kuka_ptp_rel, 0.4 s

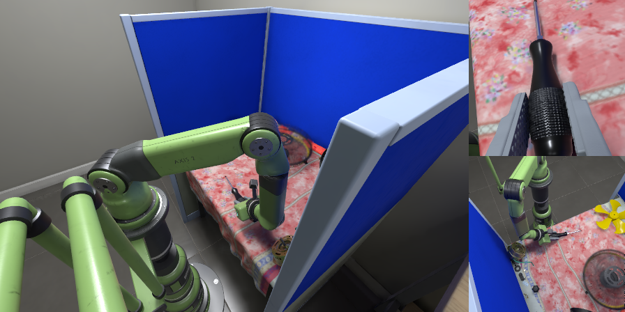R joints 36 67 107 42 62 -10, 326 -35 18, 11 76 -64, 99 -15 0, 31. Camera 47 -410 645, 42 63 -65, 83 -56 0

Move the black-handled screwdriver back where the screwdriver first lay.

PTP_REL {A1 0.01, A2 0.63, A3 -0.46, A4 0.13, A5 -0.11, A6 -0.15}
GRIP(0.3)
